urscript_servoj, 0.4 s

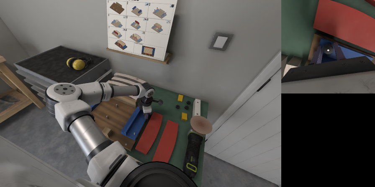R joints -74 101 111 114 88 67 -158, 652 159 42, 0 0 -100, -87 -50 0, 38. Torso joints 669. Base. Head 22 45. Camera 245 30 664, 66 27 -71, 37 -93 0
servoj([-1.2959, 1.7646, 1.9326, 1.9973, 1.5379, 1.1645, -2.7554])
rq_move(168)
set_torso([0.669])
set_base([0.000, 0.000, 0.0000])
set_head([0.3839, 0.7841])

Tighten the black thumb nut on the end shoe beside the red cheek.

servoj([-1.2943, 1.7650, 1.9326, 1.9972, 1.5379, 1.1647, -2.7698])
rq_move(214)
set_head([0.3822, 0.7841])
